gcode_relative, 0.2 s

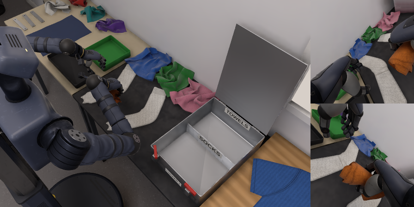R 445 114 919, 0 0 -100, 97 25 0, 22, tips 15 26 125, 21 63 126, 4 63 125, -13 57 122, -27 58 109. L 468 270 965, 0 0 -100, -98 19 0, 50, tips 15 -14 124, 21 -79 125, 4 -79 125, -12 -80 121, -28 -82 109. Base. Camera -26 -738 2062, 41 46 -79, 73 -68 -1

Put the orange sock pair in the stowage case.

T1 G91 G1 X1.0 Y-7.7 Z3.4 A0.0 B0.0 C-0.5 S6.7
T2 G91 G1 X0.0 Y0.0 Z0.0 A0.0 B0.0 C0.0 S49.5
